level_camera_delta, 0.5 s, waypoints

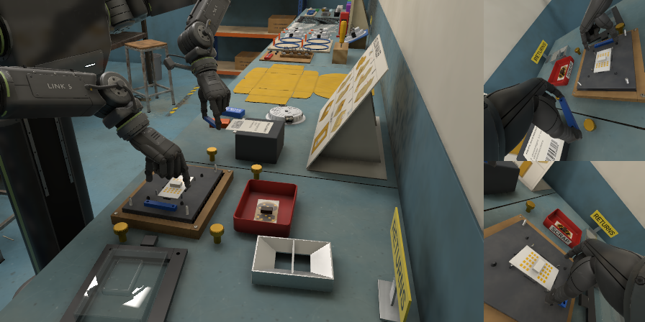R -153 402 670, 0 100 0, 96 0 -27, 50, tips 12 -3 105, 13 82 106, 5 37 60, -9 34 52, -19 34 47. L -77 357 877, 0 100 0, -50 0 86, 43, tips 12 -1 104, 12 -76 105, 6 -38 53, -8 -36 47, -18 -35 43. Base. Camera 473, 0 47 88, 100 1 0

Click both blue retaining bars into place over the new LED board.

R489517458499501501507t500495499i500504499m501499502r500500503l500500501 L500500500500500500485t500483500i502517500m500500501r500500500l500500500 B500500500
